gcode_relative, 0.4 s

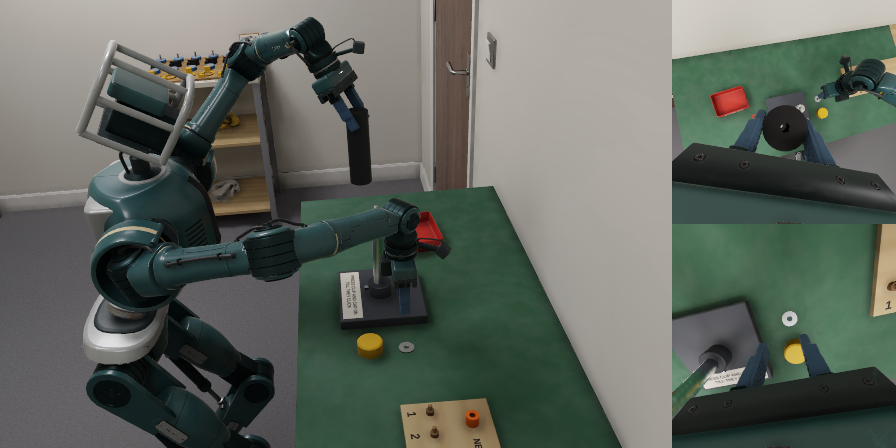R 562 -154 123, 0 0 -100, 1 -100 0, 44. L 496 89 439, 46 -21 -87, -42 -91 0, 50. Base. Camera 462 -1280 1015, -2 85 -52, 100 -2 -8

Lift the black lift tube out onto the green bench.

T1 G91 G1 X-4.8 Y19.0 Z87.5 A0.1 B-0.1 C-0.5 S43.9
T2 G91 G1 X-17.9 Y46.9 Z-72.1 A0.0 B0.0 C0.0 S39.8
